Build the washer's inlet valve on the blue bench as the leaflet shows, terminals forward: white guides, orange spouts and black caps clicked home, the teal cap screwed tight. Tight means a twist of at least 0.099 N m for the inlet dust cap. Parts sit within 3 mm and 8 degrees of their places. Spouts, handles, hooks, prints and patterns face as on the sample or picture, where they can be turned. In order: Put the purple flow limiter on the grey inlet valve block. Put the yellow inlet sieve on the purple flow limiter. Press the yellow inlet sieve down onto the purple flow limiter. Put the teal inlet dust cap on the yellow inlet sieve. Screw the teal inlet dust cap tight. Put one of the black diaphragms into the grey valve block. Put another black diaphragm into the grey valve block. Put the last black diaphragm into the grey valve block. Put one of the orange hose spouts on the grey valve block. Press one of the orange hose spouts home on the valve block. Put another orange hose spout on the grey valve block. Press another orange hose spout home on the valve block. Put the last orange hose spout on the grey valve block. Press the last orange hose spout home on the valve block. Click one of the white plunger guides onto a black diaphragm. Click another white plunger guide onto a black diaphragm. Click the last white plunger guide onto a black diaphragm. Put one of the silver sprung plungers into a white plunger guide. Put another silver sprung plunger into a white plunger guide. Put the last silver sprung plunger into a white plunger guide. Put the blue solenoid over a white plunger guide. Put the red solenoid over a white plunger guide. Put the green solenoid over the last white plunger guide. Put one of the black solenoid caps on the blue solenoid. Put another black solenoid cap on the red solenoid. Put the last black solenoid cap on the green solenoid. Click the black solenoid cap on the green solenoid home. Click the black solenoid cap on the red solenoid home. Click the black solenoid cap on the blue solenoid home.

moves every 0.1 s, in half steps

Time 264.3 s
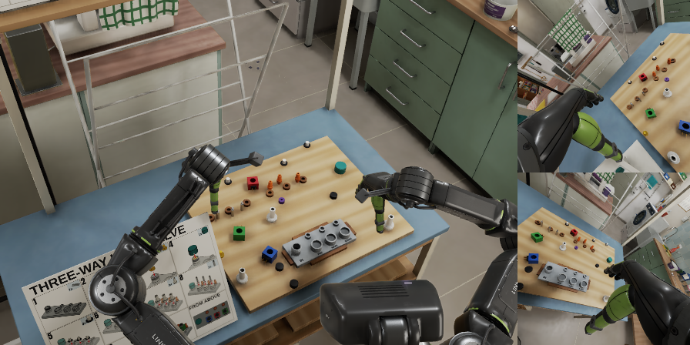C547 R580762465500600500474500596096t515488623i521606624m504606625r487607622l472604602e657744432 L484755470500600501527500404096t515512623i521394624m504394625r487393622l472396602e448736390

R500498498 L500498498
L500482498
L500456498
L500430498
L500414496
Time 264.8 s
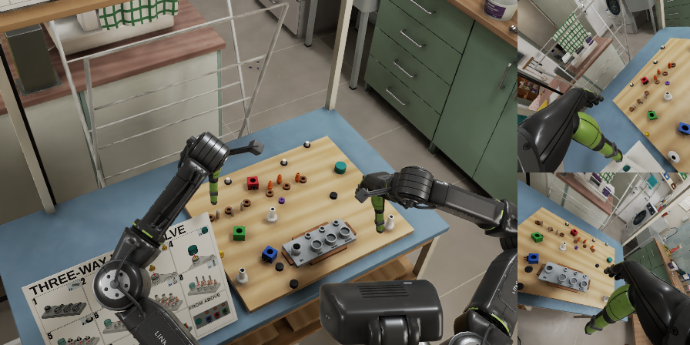C547 R580762466500600500474500596096t515488623i521606624m504606625r487607622l472604602e657744432 L484744471500600500527500404096t515512623i521394624m504394625r487393622l472396602e451733391

L500416496
L500430496
L500456498
hold
hold
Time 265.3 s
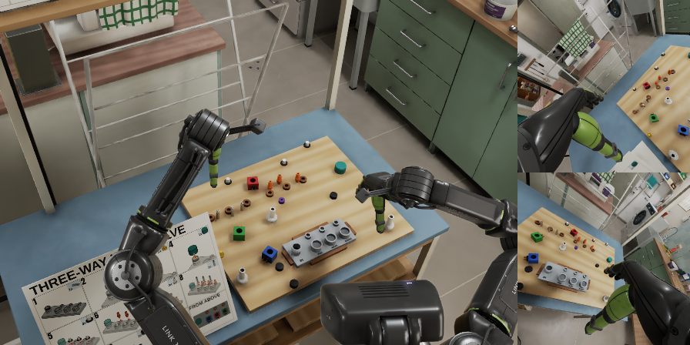C547 R580762466500600500474500596096t515488623i521606624m504606625r487607622l472604602e657744432 L484732470500600500527500404096t515512623i521394624m504394625r487393622l472396602e456725392

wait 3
L498496494
hold
L500496496
hold
hold
B500500501
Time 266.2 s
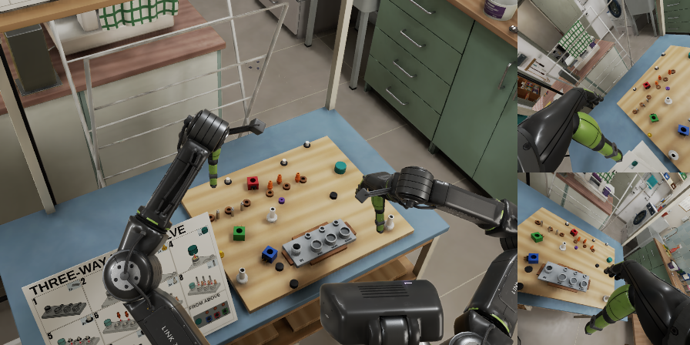C547 R580762466500600500474500596096t515488623i521606624m504606625r487607622l472604602e657744432 L484732470500600500527500404096t515512623i521394624m504394625r487393622l472396602e456725392

B500499506
B499496516
B499493527
B499491538
B499489547
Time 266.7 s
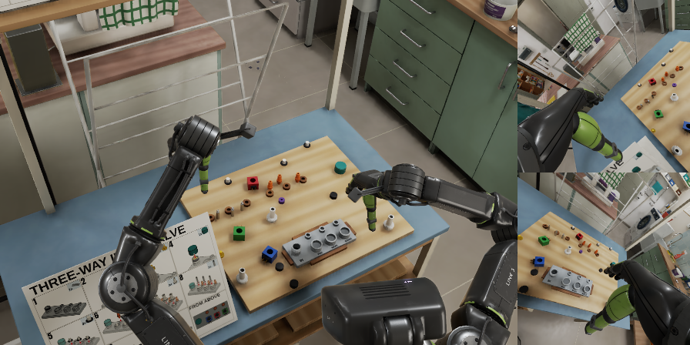C547 R573762467500600500466500594096t515488623i521606624m504606625r487607622l472604602e653744439 L478732464500600500534500406096t515512623i521394624m504394625r487393622l472396602e455725384

B498487556
B498485563
B498484570
B498483575
B498482578
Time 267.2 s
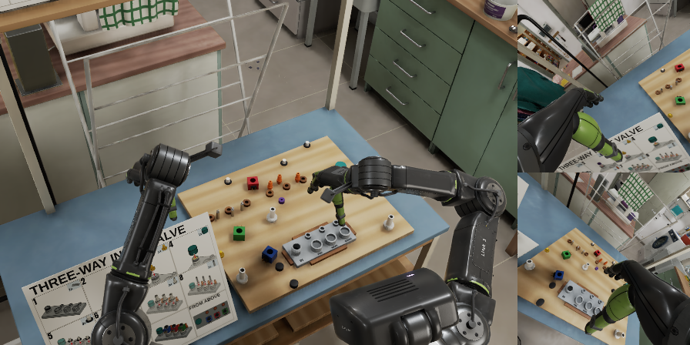C547 R552762468500600500445500583096t515488623i521606624m504606625r487607622l472604602e635744460 L459732442500600500555500417096t515512623i521394624m504394625r487393622l472396602e457725359

B498481580
B498481580
B498481579
B498482577
B498483573
